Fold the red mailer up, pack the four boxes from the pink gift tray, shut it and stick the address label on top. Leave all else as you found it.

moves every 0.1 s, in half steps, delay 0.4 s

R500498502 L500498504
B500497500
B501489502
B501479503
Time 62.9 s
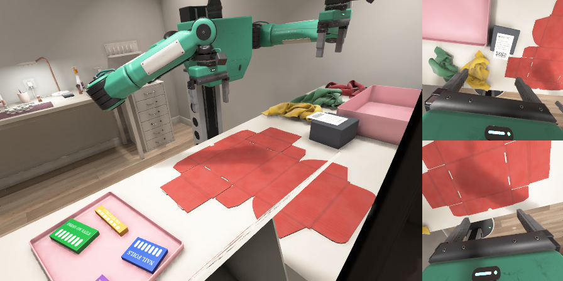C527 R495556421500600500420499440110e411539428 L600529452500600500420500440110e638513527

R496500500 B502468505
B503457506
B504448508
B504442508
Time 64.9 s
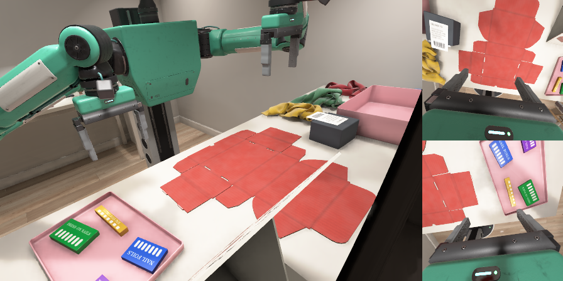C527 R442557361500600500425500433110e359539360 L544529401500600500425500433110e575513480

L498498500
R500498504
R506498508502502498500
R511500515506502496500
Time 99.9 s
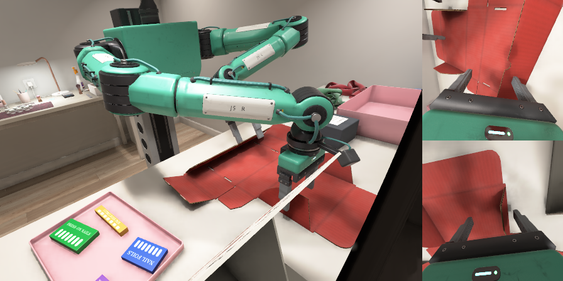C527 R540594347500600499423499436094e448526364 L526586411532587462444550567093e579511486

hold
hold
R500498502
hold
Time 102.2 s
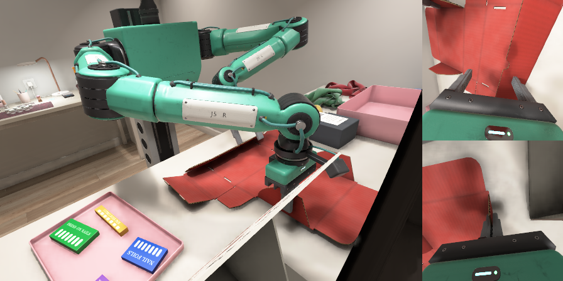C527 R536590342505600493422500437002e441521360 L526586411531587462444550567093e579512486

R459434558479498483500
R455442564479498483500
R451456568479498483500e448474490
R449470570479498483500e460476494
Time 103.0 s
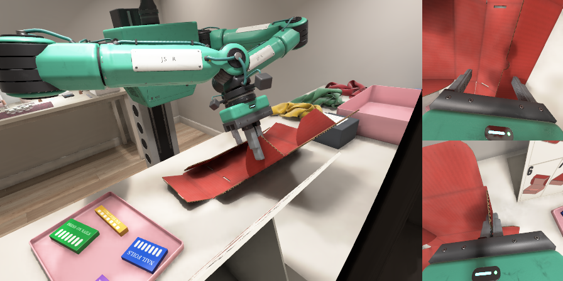C527 R521566359531586461421500438003e416506352 L526587411531587462444549567094e579512486

R468510545488498493500 L502468502510500506500
L496450510515500513500
L483446529515500517500
R500508504 L470456555513502521500
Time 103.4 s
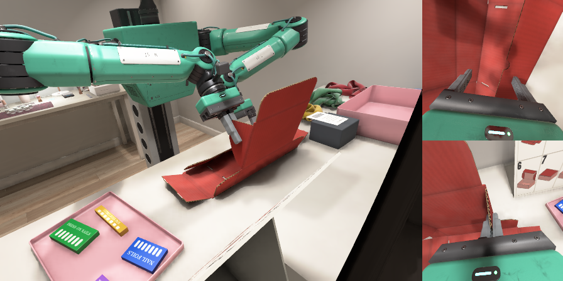C527 R511563373543572447422501438003e411507352 L526586411531588463444548568094e579511486

L468470589507506524500e531492571
Re504498500 L481484611503506530500
L518492601498506534500
L555496574494506536500
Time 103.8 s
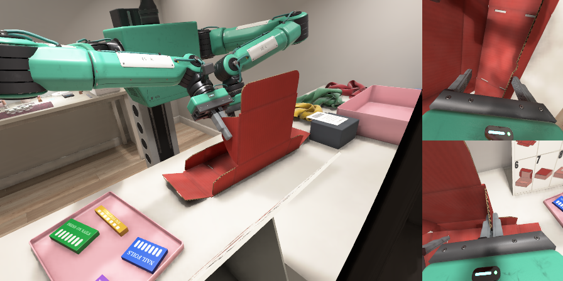C527 R508563376546569444422501437002e411507352 L523577415522593472441536572094e581506491

L584502558494506540500
L596500546492506540500
L589498522492506538500
L576496491493504534500
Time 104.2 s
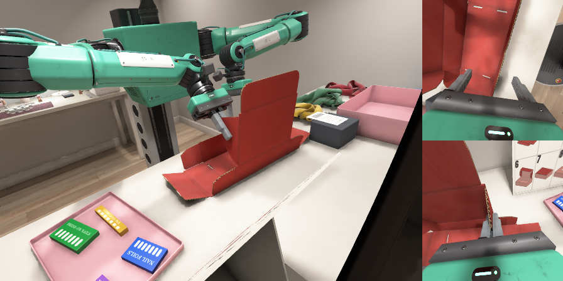C527 R508563376546570445422501437002e411506352 L523574434500596471438523575094e589510519

L574496453495502532500
L579496425497502528500e504520460
L572496407495502522500e505518428
L557498398493500516500e504520416
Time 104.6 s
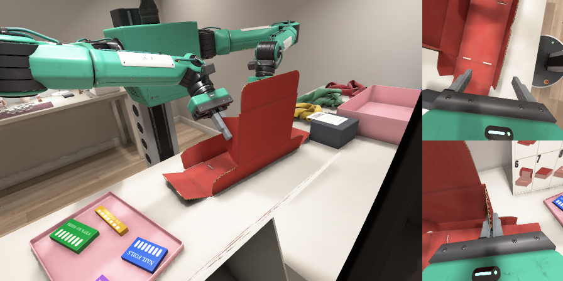C527 R508563377545570444422500437002e411506352 L542574442473590467437509577094e590517547

L528504405494498510500e500522414
L501512422496498504500e497516424
L476530443e496514444
L464548460498500498500e494526452
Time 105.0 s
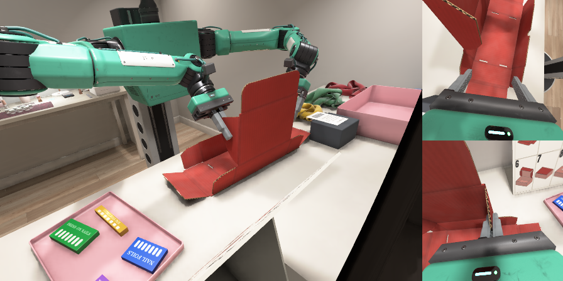C527 R508563376545570445422500437002e411506352 L558573426456582464437500578094e591521535

L457568468e492532456
L457578472e490538456
L469556483e493526472
L488520493
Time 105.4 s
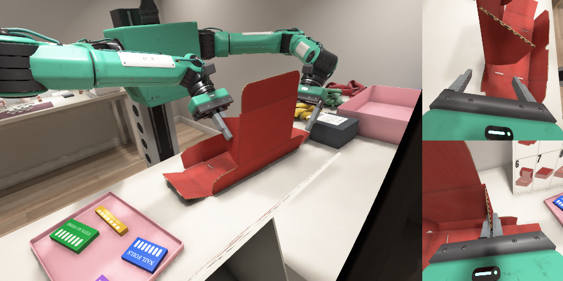C527 R508563376546570444422500437002e411507352 L558578411453580462436499577094e590525523

hold
hold
hold
L498498500500500500460
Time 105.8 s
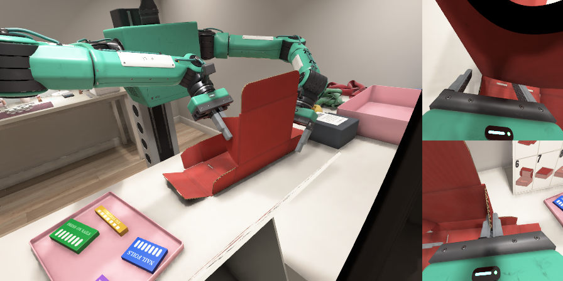C527 R508563376545570445422500437002e411506352 L551591405453580462436500577094e589530517

L498498500500500500460
L498498502500500500460
L498498502500500500460
L498498502500500500460
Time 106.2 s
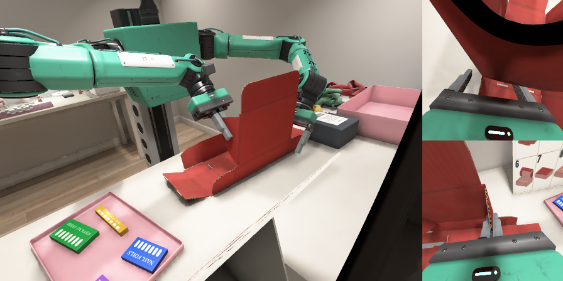C527 R508563376546570445422500437002e411507352 L551591405454580462436500577085e589529517

L498498500500500500475
hold
hold
hold
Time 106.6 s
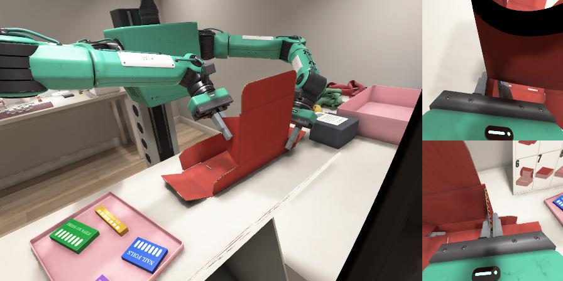C527 R508563377545570445423500437002e411506352 L551590406453580462436500577011e589529517

hold
R500500500500500500500
hold
hold
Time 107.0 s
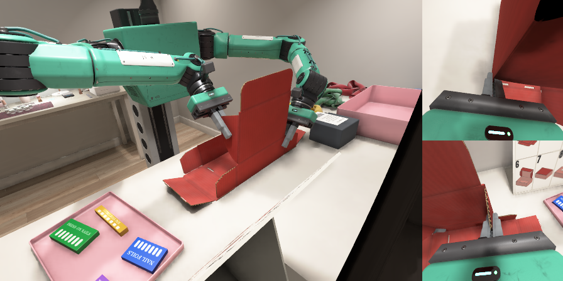C527 R508563377546570445423500437002e411506352 L551590406453580463436498577002e589529517

hold
hold
R498498500
hold
hold
